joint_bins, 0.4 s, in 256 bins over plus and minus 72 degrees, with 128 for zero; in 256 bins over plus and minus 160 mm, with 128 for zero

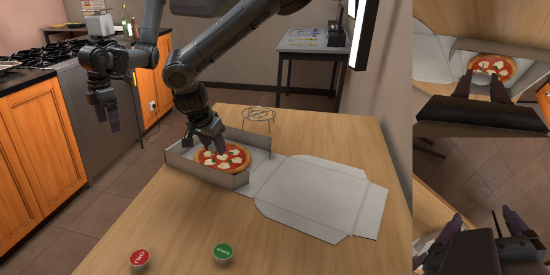R joints 21 -7 -41 86 28 -108 14, 463 19 164, 0 0 -100, 0 -100 0, 94. L joints 80 58 -121 107 -67 5 -32, 272 325 119, -42 -8 -91, 19 -98 0, 41. Torso joints 609. Base. Camera 767 894 563, -55 -68 -48, -76 65 -5

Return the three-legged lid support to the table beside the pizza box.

128 128 128 128 128 128 128 255 128 109 121 97 123 130 81 106 128 128 128 128
